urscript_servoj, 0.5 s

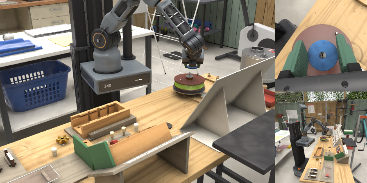R joints -34 33 102 44 71 42, 335 333 149, -58 40 -71, 55 83 2, 47. Torso joints 499. Base. Camera 1476 -488 630, -83 38 -41, 43 90 -2
servoj([-0.5899, 0.5789, 1.7879, 0.7711, 1.2410, 0.7285])
rq_move(127)
set_torso([0.499])
set_base([0.000, 0.000, 0.0000])

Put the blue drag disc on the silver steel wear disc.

servoj([-0.5803, 0.5935, 1.8042, 0.7526, 1.2418, 0.6973])
rq_move(154)
set_base([0.000, 0.000, -0.0003])
